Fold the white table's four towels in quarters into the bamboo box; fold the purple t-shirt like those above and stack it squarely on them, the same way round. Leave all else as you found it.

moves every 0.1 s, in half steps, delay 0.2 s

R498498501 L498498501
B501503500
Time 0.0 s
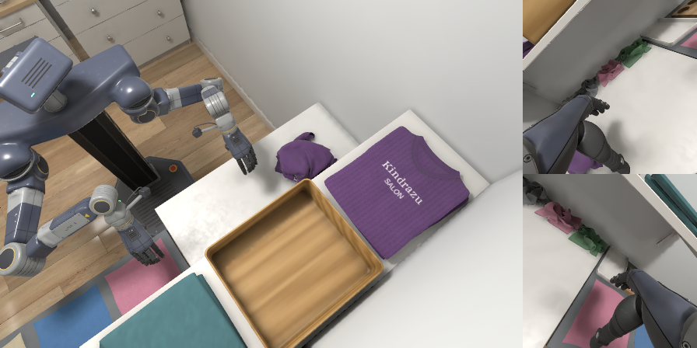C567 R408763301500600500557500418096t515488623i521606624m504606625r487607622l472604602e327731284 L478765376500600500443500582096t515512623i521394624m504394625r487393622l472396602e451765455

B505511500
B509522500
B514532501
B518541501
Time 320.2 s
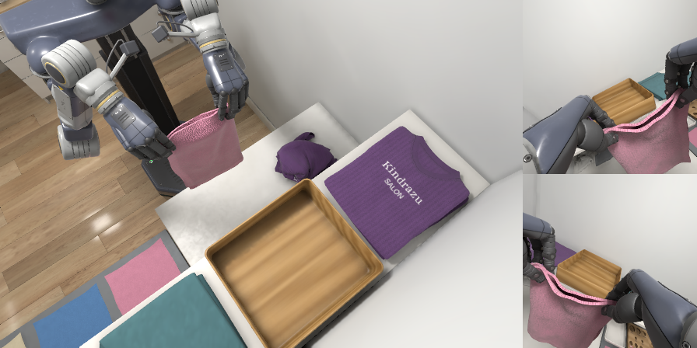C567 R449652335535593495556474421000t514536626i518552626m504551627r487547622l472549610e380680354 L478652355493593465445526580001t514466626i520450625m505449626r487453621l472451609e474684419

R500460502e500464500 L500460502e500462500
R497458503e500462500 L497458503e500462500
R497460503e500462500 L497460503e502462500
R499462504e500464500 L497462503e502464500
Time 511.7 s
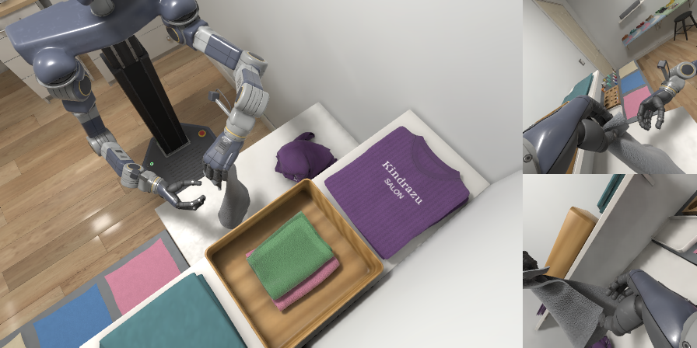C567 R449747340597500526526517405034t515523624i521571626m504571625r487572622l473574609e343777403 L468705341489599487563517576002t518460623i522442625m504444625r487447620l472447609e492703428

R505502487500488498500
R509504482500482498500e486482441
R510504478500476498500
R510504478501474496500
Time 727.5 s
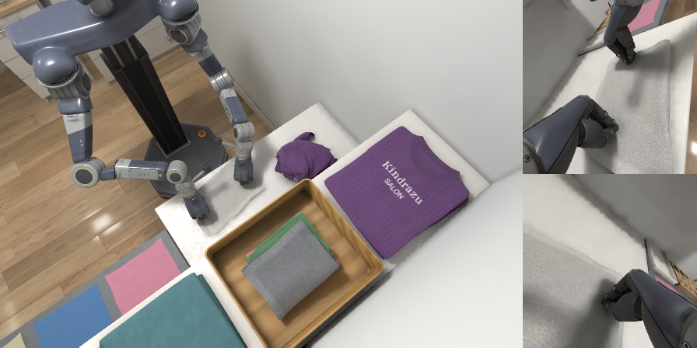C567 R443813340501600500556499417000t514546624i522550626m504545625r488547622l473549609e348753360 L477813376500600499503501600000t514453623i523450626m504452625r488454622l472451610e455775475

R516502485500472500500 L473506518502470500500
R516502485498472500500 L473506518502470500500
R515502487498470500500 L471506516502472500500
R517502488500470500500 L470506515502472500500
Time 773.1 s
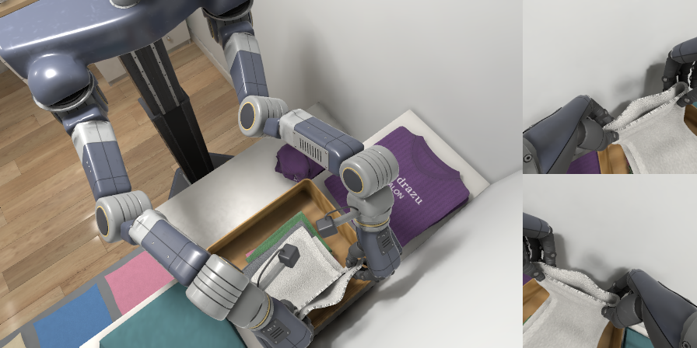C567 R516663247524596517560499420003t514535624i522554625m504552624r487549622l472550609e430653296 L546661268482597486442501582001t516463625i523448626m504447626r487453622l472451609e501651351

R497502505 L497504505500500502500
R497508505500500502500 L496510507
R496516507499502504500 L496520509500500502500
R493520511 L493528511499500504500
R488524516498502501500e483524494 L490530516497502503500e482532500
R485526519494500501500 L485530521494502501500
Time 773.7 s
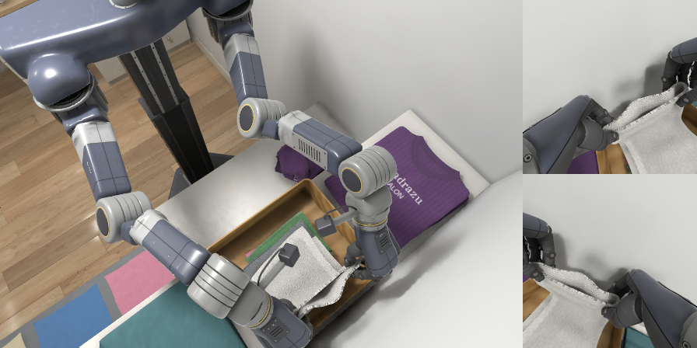C567 R516665248523596516559500419003t514535624i522554625m504552624r487549622l472550609e429656296 L545665269480597486442500582001t516463625i523448626m504447626r487453622l472451609e499656351

R480528524492498498500 L480528524493500496500
R475526527491498496500 L474526529491498494500
R474524529489500493500 L474524531491498494500
R478524530491498494500 L476526531491498494500
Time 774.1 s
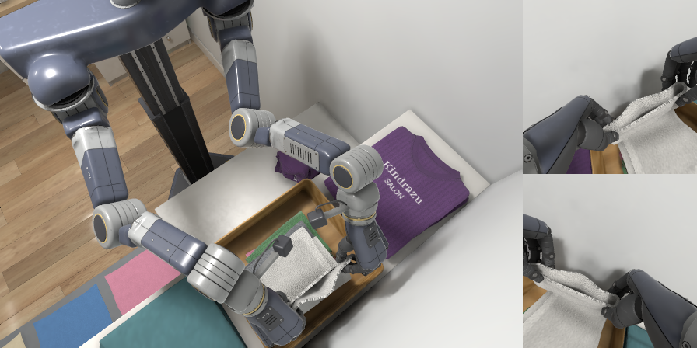C567 R512672251524596512559495419003t514535624i522554625m504552624r487549622l472550609e421666294 L542671273481596481443505582001t516463625i523448626m504447626r487453622l472451609e491668351

R481526528495498497500 L478528530493498494500
R482528524497498497500 L481528526
R482530524497498497500i498487495 L484528525497500497500
R482530522497498497500 L482530524497498497500
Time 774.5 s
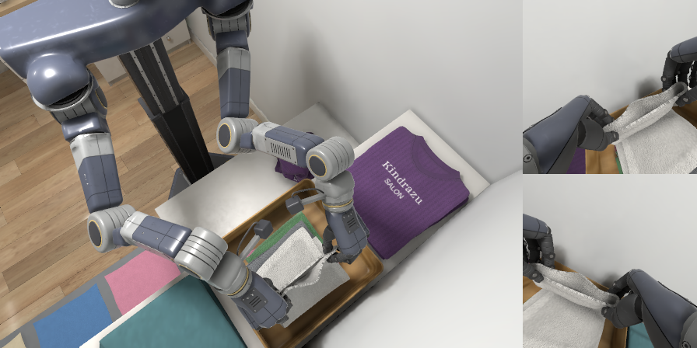C567 R508677256527596506559488420003t514535624i522554625m504553624r487549622l472550609e416674295 L537677278486596475442512580001t516463625i523448626m504447626r487453622l472451609e485678354

R483530520r500499500 L482532522
R485532521498498500500e477528509 L485532521498500500500
R487532518e480522507 L487532518
R491526512 L490528514500498500500
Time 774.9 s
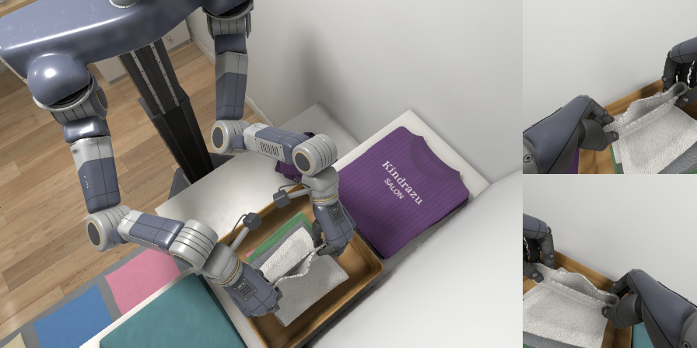C567 R504685261530595504560485421003t514536624i520554625m504553624r487548622l472550609e409685297 L533685283488596473441515579001t516463625i523448626m504447626r487453622l472451609e479689359

R494518509 L495520511
R496510507 L496510507
L499504506
R499500504 L499500504
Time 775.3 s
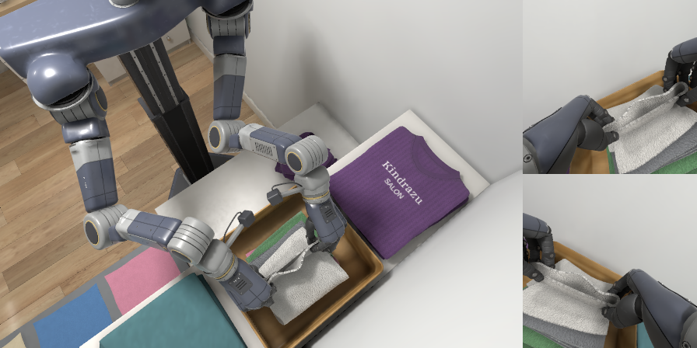C567 R502690263530595504560484422003t514536624i520554625m504553624r487548622l472550609e407688298 L531690285488595472440515579001t516463625i523448626m504447626r487453622l472451609e477692361

hold
hold
R499498504493500494500 L499498506493500496500
R497498505486500490500 L498498508486500490500
R496500509482500489500 L498500508482500487500e484528523
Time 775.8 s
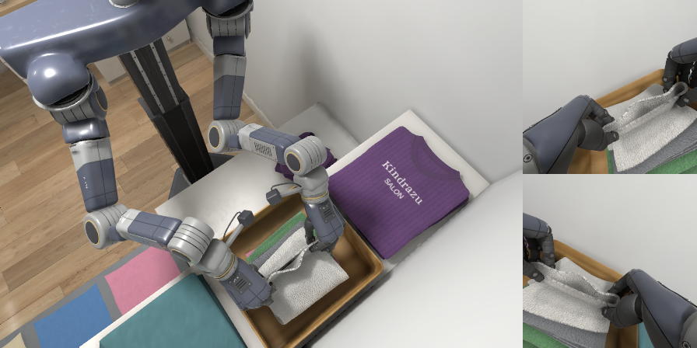C567 R502690263530595503560484422003t514536624i520554625m504553624r487548622l472550609e406689299 L531690285489595472441516579001t516463625i523448626m504447626r487453622l472451609e476694363

R496498509482500487500 L496500507482500487500
R496500507484500488500m501496498 L496500507482500489500
R497500505484500490500 L498500508482500489500
R499500506482500489500 L499500506482500489500
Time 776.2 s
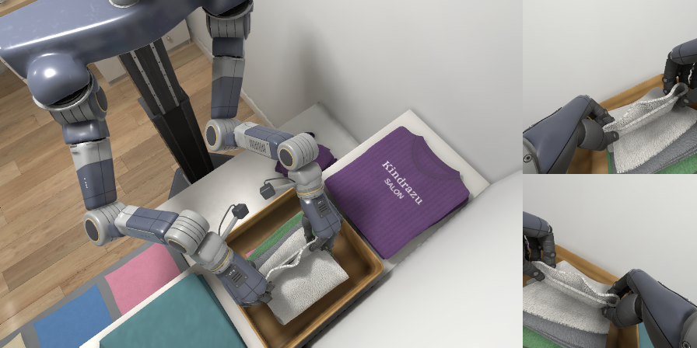C567 R502690263538592493559470425003t514536624i520555626m504553624r487548622l472550609e402694302 L530690285496592462442529576001t516463625i523447626m504447626r487453622l472451609e473699367

R499500506484500490500 L499500506484500490500i497514494
R499500506489500493500t503518494i500490496m500497499r500502500l500502500 L499500506491500494500t501480493i497510496m501505497r500497500l500497500
R499498506497500497500t502507498i500498498m500502500r500508500l499505500 L499498506t500490497i498503498m501501498r500494500l500494500
R497498505t501498500i500504499m500506500r500510500l501508500 L499498506t500503499i500491500m500493499r500490500l500488500
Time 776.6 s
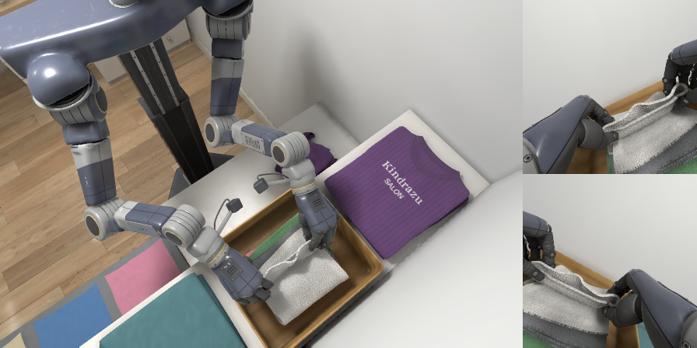C567 R501690264546587481555455430003t514536624i520555626m504553625r487548622l472550609e399701307 L530690286504586449446545571001t515463625i522447626m504447626r487453622l472451609e471706374

Rm500505500l500508500 L499498506t500499499i500498499m500498499r500493500l500495500
R499498506t501493500i500506499m500509500r500509500l500509500 Lt500507499i500492498m500492499r501492499l500492500
Rm500505501l500507500 L499498506t499504499i500498499m500497500r500495500
R499496506t500492500i500508500m500506501r500508500l500509500 Lt499510499i500492500m500492500r500490500l500491500
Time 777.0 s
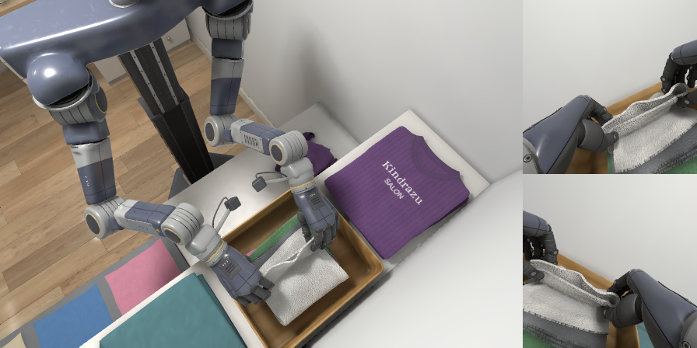C567 R501690264546587480555455430011t515534625i521560625m504559625r487558622l472559609e398702308 L530690286504586449446545571007t515464625i521442626m504442625r487444622l472442609e471706374

R497496505t500496500i500504501m500503500 L497498505t500505500i500497500m500496500r500494500
R497496505t500495500i500505501m500505500r500506500l500506500 L497496505t500507500i500493500m500493500r500492500l500492500
R499498506l500504500 L497496505i500496500m500496500r500496500
R499496506t500496500i500504500m500505500r500505500l500505500 L497496505t500506500i500494500m500494500r500494500l500494500
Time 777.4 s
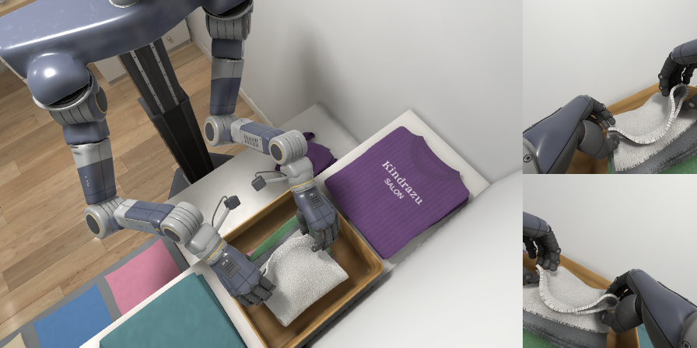C567 R501690265546587480555455430025t515526624i521567625m504566625r487566622l472569609e398702308 L530690287504586449446545571022t515472624i521435625m504435625r488434621l472433609e471706375

R498496508 L498496508
R498496508t500495500i500505500m500505500r500505500l500505500 L498496508t500505500i500495500m500495500r500494500l500495500
R497496505t500497500i500503500r500503500l500503500 L499496506t500504500i500496500m500496500l500496500
R497494505t500494500i500505500m500506500r500505500l500505500 L497496505t500505500i500495500m500495500r500495500l500495500
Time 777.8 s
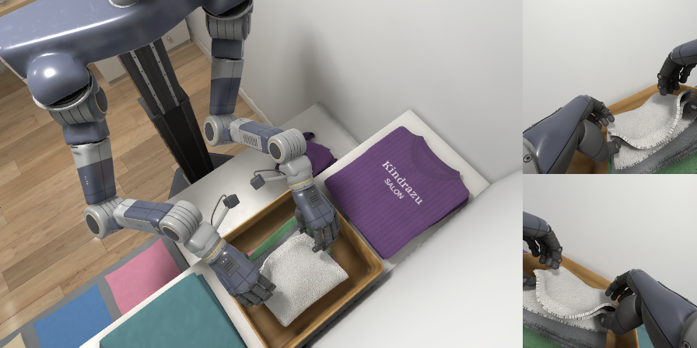C567 R500690265546587481555455430034t515522624i521572626m504571625r487572622l472574609e398702308 L529689288504586449446545571035t515478624i521429625m504428625r488428621l472426610e471707375

R499494506t500497500i500503500m500503500r500503500l500503500 L497494505i500496500l500496500
R499496506t500494500i500505500m500505500r500506500l500506500 L499496506t500505500i500495500m500495500r500495500l501495500
R499496506t500497500i500503500m500503500r500503500l500503500 L499496506
R497496505t500494500i500506500m500506500r500506500l500505500 L499496506t500506500i500495500m500495500r500495500l500495500
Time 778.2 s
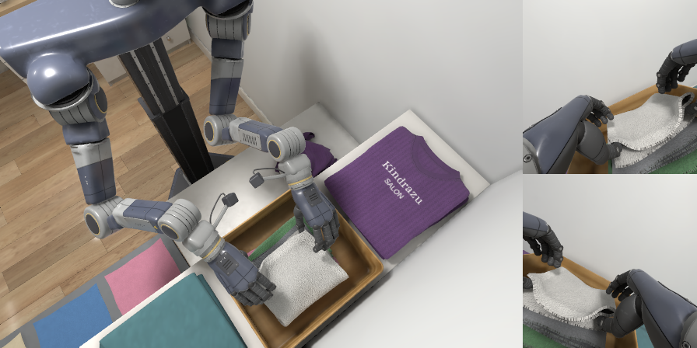C567 R500689266546587481555455430045t515517624i521577626m504577626r487577622l472579609e398702308 L529689288504586449446545571045t515483624i521423625m504423625r488422621l472420610e471707375

R499496506t500497500i500503500m500503500r500503500l500502500 L499494506t501504500
R499496506t500494500i500505500m500505500r500506500l501503500 L497494505t501505500i500495500m500495500r500495500l500497500
R499494506t500497500m500503500r500503500l500503500 L497496505m500497500l500498500
R497494505t500494500i500506500m500506500r500505500l500506499 L499496506t500505500i500495500m500495500r500495500l500495499
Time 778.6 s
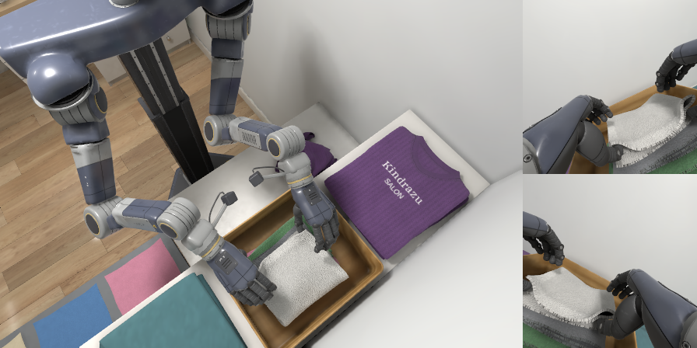C567 R499688266546587481555455430055t515512624i521582626m504582626r487583622l472584609e398702308 L528688289504586449446545571056t515489624i521418625m504418625r487417622l472414610e471706375

R499494506t500497500i500503500m500503500l500504500 L499494506t500503500i500497500m500497500r500497500l500497499
R499494506t500494500i500505500m500505500r500505500l501503500 L499494506t500505500i500495500m500495500r500495500l500496499
R499494506m500504500l500502500 L499496506t500503500i500498500m500498500r500498500l500498500
R499496506t500494500i500505500m500505500r500505500l500504498 L499496506t500506500i500495500m500495500r500495500l500496499
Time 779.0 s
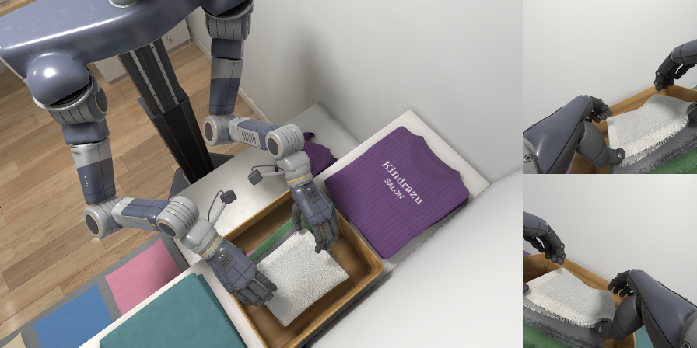C567 R499687267546587481555455430066t515507624i521587626m504587626r487588622l472590609e398702308 L528687289504586449446545571066t515493624i521413625m504413625r487412622l472410609e470706375

R497494505 L499494506l500497499
R497490505m500502500 L499488506
R497484503e499488487 L499484506
R497472505e500480482 L500472508
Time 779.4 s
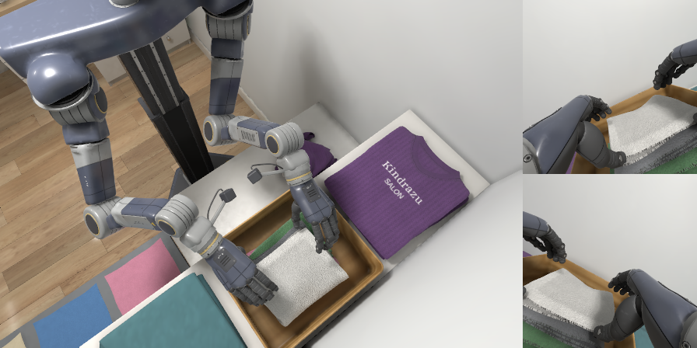C567 R498686268546587481555455430077t515500624i521593626m504592626r487593622l473594607e398701307 L528686290504586449446545571077t515499624i521408625m504408625r487407622l472406607e470706374

R492460506i500502500r500499500l500499501 L502460511t500499500i500501500m500501500r500501500l500501500
R490454508501498506500t501506501i500499500m500499500 L501456513504504499500
R491456510501496513500t501503500m500497500r500498500l500497501 L500456516513506497500t500497500r500503500l500502501
R491458512504494517500i500497500r500498500l500498501 L502458519517508496500t500492500i500504500m500502500r500502500e515452456
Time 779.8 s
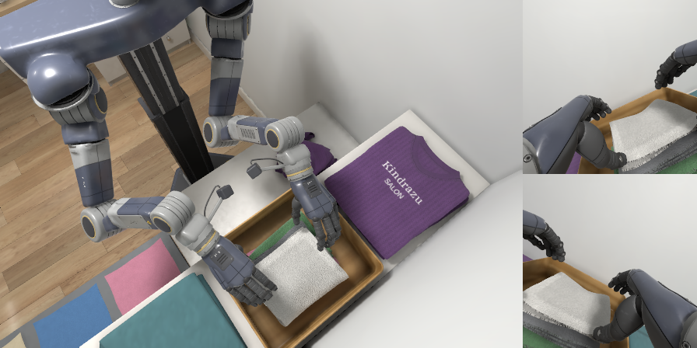C567 R497681268546587480555455430078t514500624i521593626m504593626r487593622l472595607e398698304 L528681291504586449446545571077t515500624i521407625m504407625r487407622l472406607e471704371

R489460512505494520500t500501500i500499500m500499500r500496500l500497501 L503462519522510495500t500496500m500504500r500503500l500503501e517448457
R488464514505494522500t500510500i500496500m500497499 L505464522524512496500t500494500i500504500m500502500
R487466518503494521500t500504500m500496500r500496500l500497501 L504464524524512496500t500499500i500503500m500504500r500504500l500502501
R487468519503494521500 L505470528522510495500t500496500m500501500l500502501
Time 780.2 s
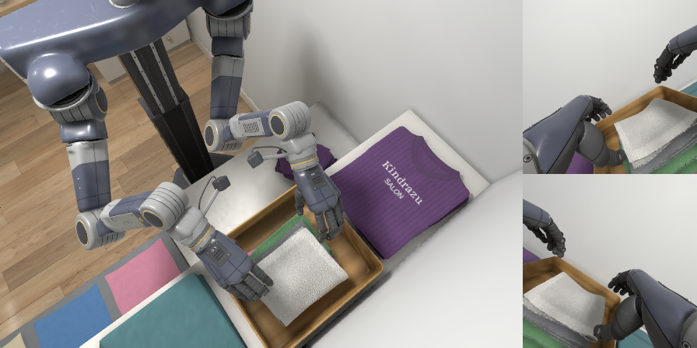C567 R494671270534593485564465431072t515504625i521591626m504590626r487590622l472591608e402684296 L528671295504593462453535581068t515494624i521411625m504411625r487410622l472409609e475691361

R487472521505494522500t500500499i500500499m500499500r500497500l500497500 L507474531521510497500t500499500i500503500m500504500r500503500l500503501
R487480521505494520500t500508500i500497500m500498500l500498500 L507478529519510497500t500494500i500503500m500501500r500502500
R489486518504494517500t500499500i500501500m500499500 L506484524517510496500t500500501i500502500m500503500r500502500l500502500
R492492515501496513500t500505500i500496500m500497500 L503492519513506499500t500501500l500499499
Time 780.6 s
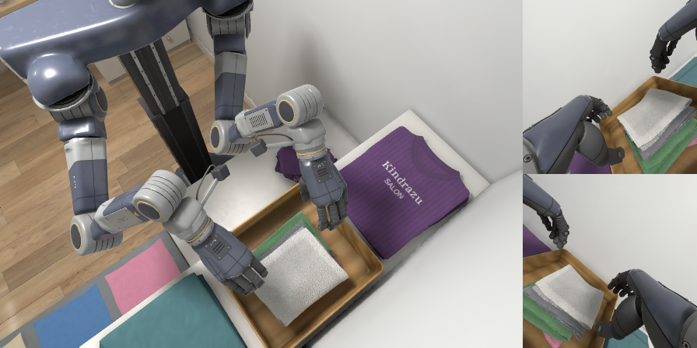C567 R491666273521597488571477433064t515508624i521588626m504587625r487587622l473588609e405676293 L529666300504597477460523589062t515491624i521414625m504413625r487413622l472411609e480684357

R495496511500498508500t500497500i500497500m500499500 L503496513508504500500l500500499
Rm500499500 Lt500501500
hold
hold
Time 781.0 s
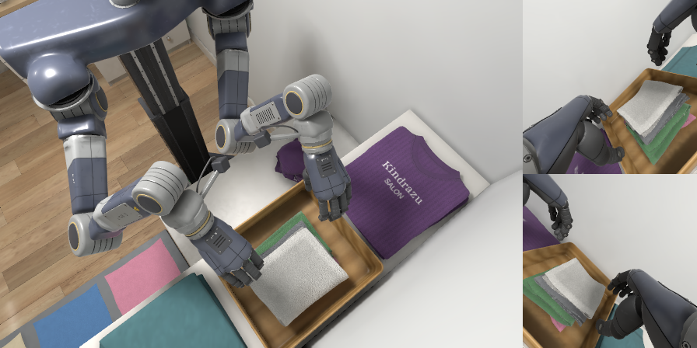C567 R489664276511599490575486435058t515511624i521584625m504584625r487586622l473587609e408671291 L530664305504599487465514593060t515491624i521416625m504415625r488415622l472413609e484680355

hold
L499500504
B497501500
B488503500
B476506499
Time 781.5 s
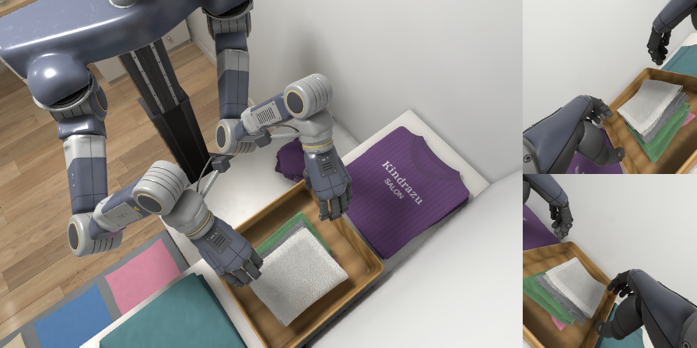C567 R489664276511599491575486435060t515510625i521584625m504584625r487586622l473587609e407671292 L530664305504599487465514593060t515491624i521416625m504416625r488415622l472413609e484680355

B464510499
R493490519 B454513499
B447515499
B442516499
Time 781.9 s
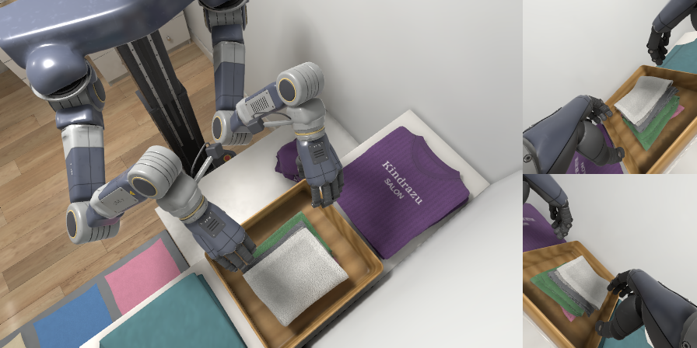C567 R483664289511599491574486435060t515510625i521584625m504584625r487586622l472587609e402671306 L524664318504599487465514593060t515491624i521416625m504416625r488415622l472413609e478680369

B441516499
B442516499
B446515499
B453513499
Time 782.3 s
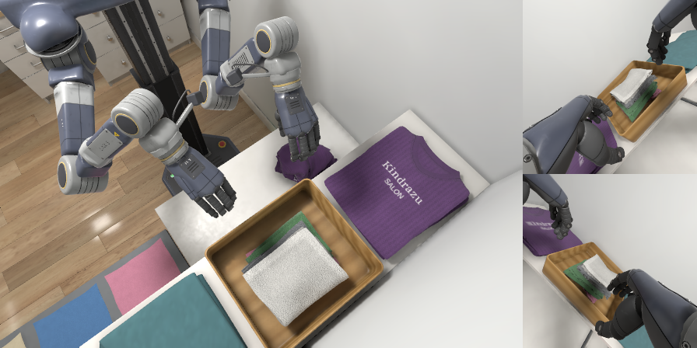C567 R473663316511599490574485435060t515510625i521584626m504584625r487586622l472587609e392671331 L515663345504599487465514593060t515491624i521416625m504416625r488415622l472413609e469680394

B462510499
B472507499
B483504499
hold
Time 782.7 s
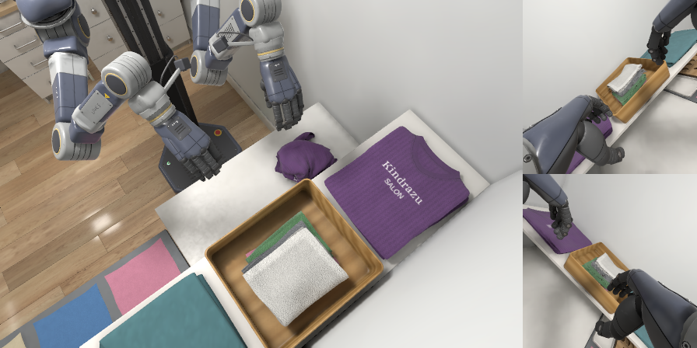C567 R467663333511599490574485434060t515510625i521584626m504584625r487586622l473587609e387671346 L509663361504599486466514593060t515491624i521416625m504416625r488415622l472413609e463680409

hold
hold
hold
hold
